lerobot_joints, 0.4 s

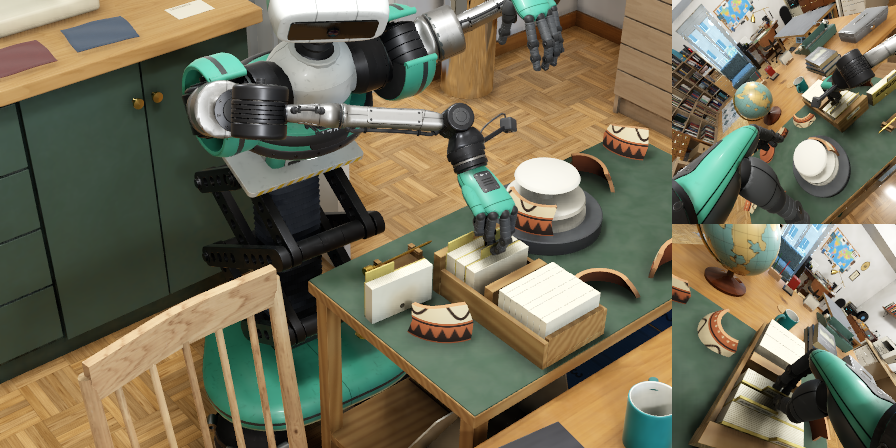R joints 136 12 -109 85 -104 70 -102, 643 36 107, 8 -4 -100, 100 -3 8, 1, tips 15 37 124, 24 52 126, 6 54 125, -10 43 56, -22 42 51. L joints 155 69 -80 114 103 -103 43, 427 252 322, 0 0 -100, -100 8 0, 96, tips 15 12 123, 21 -106 124, 4 -106 125, -13 -107 122, -28 -104 102. Torso joints 106. Base. Camera 1819 -1005 1235, -70 43 -57, 53 85 -2
{"right_j1.pos": 136.1, "right_j2.pos": 12.4, "right_j3.pos": -108.6, "right_j4.pos": 84.8, "right_j5.pos": -103.9, "right_j6.pos": 70.3, "right_j7.pos": -102.1, "right_grip.pos": 1, "right_thumb_x.pos": 14.8, "right_thumb_y.pos": 37.2, "right_thumb_z.pos": 124.5, "right_index_x.pos": 24.4, "right_index_y.pos": 52.1, "right_index_z.pos": 125.8, "right_middle_x.pos": 6.4, "right_middle_y.pos": 54.2, "right_middle_z.pos": 125.2, "right_ring_x.pos": -10.0, "right_ring_y.pos": 43.0, "right_ring_z.pos": 56.1, "right_little_x.pos": -22.0, "right_little_y.pos": 42.1, "right_little_z.pos": 51.0, "left_j1.pos": 154.7, "left_j2.pos": 69.0, "left_j3.pos": -80.0, "left_j4.pos": 113.6, "left_j5.pos": 102.8, "left_j6.pos": -103.5, "left_j7.pos": 43.2, "left_grip.pos": 100, "left_thumb_x.pos": 15.1, "left_thumb_y.pos": 12.0, "left_thumb_z.pos": 123.1, "left_index_x.pos": 21.1, "left_index_y.pos": -105.7, "left_index_z.pos": 124.2, "left_middle_x.pos": 4.0, "left_middle_y.pos": -106.2, "left_middle_z.pos": 125.3, "left_ring_x.pos": -12.5, "left_ring_y.pos": -106.9, "left_ring_z.pos": 121.5, "left_little_x.pos": -28.1, "left_little_y.pos": -104.4, "left_little_z.pos": 102.2, "t1.pos": 106.0, "forward.pos": 0.0, "left.pos": 0.0, "turn_left.pos": 0.0}

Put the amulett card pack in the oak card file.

{"right_j1.pos": 139.6, "right_j2.pos": 19.5, "right_j3.pos": -106.4, "right_j4.pos": 89.9, "right_j5.pos": -100.8, "right_j6.pos": 72.7, "right_j7.pos": -105.9, "right_grip.pos": 16, "right_thumb_x.pos": 14.8, "right_thumb_y.pos": 28.3, "right_thumb_z.pos": 124.4, "right_index_x.pos": 24.9, "right_index_y.pos": 64.8, "right_index_z.pos": 126.1, "right_middle_x.pos": 6.4, "right_middle_y.pos": 63.3, "right_middle_z.pos": 125.0, "right_ring_x.pos": -10.0, "right_ring_y.pos": 42.5, "right_ring_z.pos": 58.1, "right_little_x.pos": -22.0, "right_little_y.pos": 41.6, "right_little_z.pos": 53.0, "left_j1.pos": 154.7, "left_j2.pos": 68.7, "left_j3.pos": -80.0, "left_j4.pos": 113.5, "left_j5.pos": 102.8, "left_j6.pos": -103.5, "left_j7.pos": 43.3, "left_grip.pos": 100, "left_thumb_x.pos": 15.1, "left_thumb_y.pos": 12.0, "left_thumb_z.pos": 123.1, "left_index_x.pos": 21.1, "left_index_y.pos": -105.7, "left_index_z.pos": 124.2, "left_middle_x.pos": 4.0, "left_middle_y.pos": -106.2, "left_middle_z.pos": 125.3, "left_ring_x.pos": -12.5, "left_ring_y.pos": -106.9, "left_ring_z.pos": 121.5, "left_little_x.pos": -28.1, "left_little_y.pos": -104.4, "left_little_z.pos": 102.2, "t1.pos": 106.1, "forward.pos": 0.1, "left.pos": -0.1, "turn_left.pos": 0.0}
